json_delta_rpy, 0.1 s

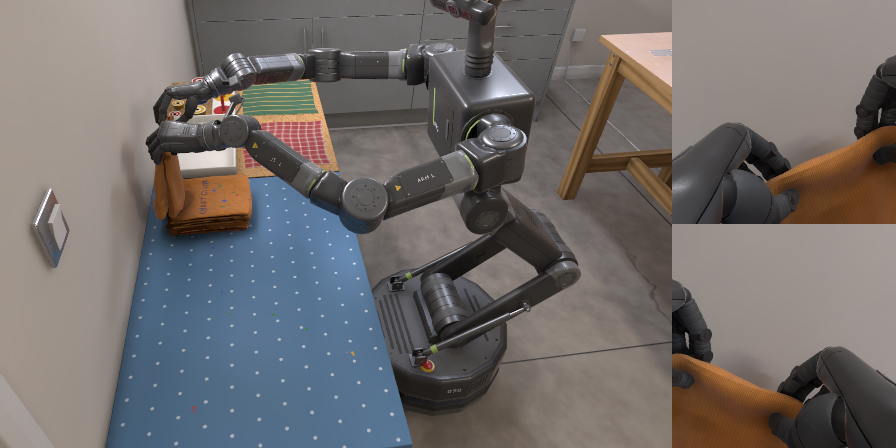R 776 -67 1043, 49 38 -78, 84 2 54, 4, tips 16 40 123, 21 59 125, 4 60 125, -13 56 122, -28 57 109. L 775 42 1044, 49 -37 -79, -84 1 -54, 4, tips 16 -40 123, 21 -58 125, 4 -59 124, -13 -55 122, -27 -56 109. Base. Camera 546 1095 1714, -12 -74 -66, -99 15 2

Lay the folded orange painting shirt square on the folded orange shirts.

{"right": {"position": {"x": -3.6, "y": 0.0, "z": -1.5}, "grip": 0.00}, "left": {"position": {"x": -3.6, "y": 0.2, "z": -1.8}, "grip": 0.00}}
